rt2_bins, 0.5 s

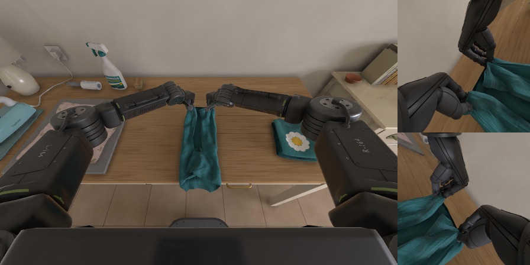R 651 -59 887, 14 0 -99, 92 38 13, 0, tips 12 33 104, 19 42 105, 3 42 106, -11 38 103, -23 40 92. L 659 42 885, 13 -1 -99, -86 49 -12, 0, tips 13 -28 104, 18 -40 105, 3 -40 106, -10 -38 103, -24 -40 92. Base. Head 0 54. Camera 128 0 1403, 58 0 -82, 0 -100 0

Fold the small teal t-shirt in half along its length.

0 100 129 161 127 102 131 255 128 128 128 128 128 128 128 128 128 128 128 128 128 128 128 100 130 162 127 102 131 255 128 128 128 128 128 128 128 128 128 128 128 128 128 128 128 128 128 128 128 128
